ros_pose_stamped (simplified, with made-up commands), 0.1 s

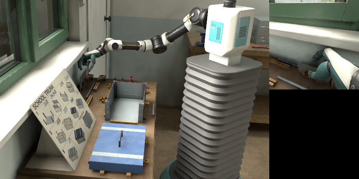R 571 -552 150, 47 35 -81, 77 -62 17, 36, tips 15 21 125, 24 72 125, 7 73 125, -10 40 66, -22 39 59. Base. Camera 1362 1081 765, -54 -75 -38, -82 57 4
pose: {position: {x: 0.5710, y: -0.5519, z: 0.1497}, orientation: {x: -0.847, y: -0.433, z: -0.305, w: 0.053}}
gripper: {position: 0.0361}
thumb: {thumb_x: 0.0153, thumb_y: 0.0214, thumb_z: 0.1247}
index: {index_x: 0.0242, index_y: 0.0721, index_z: 0.1253}
middle: {middle_x: 0.0065, middle_y: 0.0727, middle_z: 0.1255}
ring: {ring_x: -0.0095, ring_y: 0.0397, ring_z: 0.0657}
little: {little_x: -0.0215, little_y: 0.0390, little_z: 0.0592}
base: {forward: 0.0000, left: 0.0000, turn_left: 0.000}

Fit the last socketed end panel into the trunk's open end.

pose: {position: {x: 0.5721, y: -0.5533, z: 0.1496}, orientation: {x: -0.848, y: -0.429, z: -0.305, w: 0.053}}
gripper: {position: 0.0357}
thumb: {thumb_x: 0.0155, thumb_y: 0.0212, thumb_z: 0.1247}
middle: {middle_x: 0.0065, middle_y: 0.0728, middle_z: 0.1254}
ring: {ring_x: -0.0095, ring_y: 0.0397, ring_z: 0.0658}
little: {little_x: -0.0212, little_y: 0.0384, little_z: 0.0585}
